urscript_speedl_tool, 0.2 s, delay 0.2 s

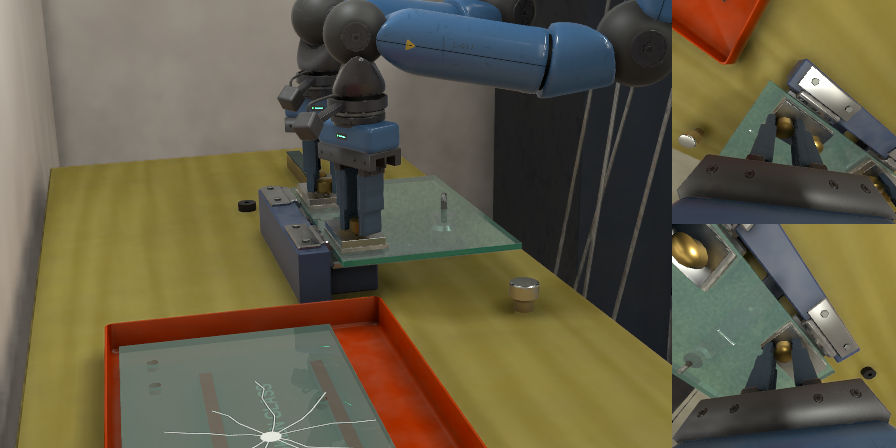R -24 365 1377, 0 100 0, -96 0 28, 25. L 19 365 1191, 0 100 0, -63 0 78, 25. Base. Camera 454, -1 30 96, 100 3 0

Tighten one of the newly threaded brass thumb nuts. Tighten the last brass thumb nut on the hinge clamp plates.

speedl(in_tool([0.000, 0.000, 0.000, 0.00, 0.00, 0.22]), a=5) # right
rq_move(148) # right
speedl(in_tool([0.000, 0.000, 0.000, 0.00, 0.00, 0.25]), a=5) # left
rq_move(147) # left
set_base([0.000, 0.000, 0.00])
